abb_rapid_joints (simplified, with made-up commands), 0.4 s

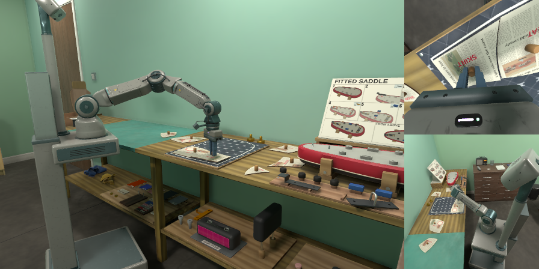R joints 14 69 -50 69 52 64 117, 563 -406 39, 0 0 -100, 6 100 0, 15. Torso joints 554. Base. Camera -125 -1498 421, 49 85 -22, 86 -50 -3
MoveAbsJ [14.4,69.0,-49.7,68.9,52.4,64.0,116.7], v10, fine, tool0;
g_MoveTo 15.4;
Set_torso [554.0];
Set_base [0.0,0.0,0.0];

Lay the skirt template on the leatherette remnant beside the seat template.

MoveAbsJ [14.6,69.6,-49.4,68.7,52.6,63.4,116.7], v20, fine, tool0;
g_MoveTo 42.4;
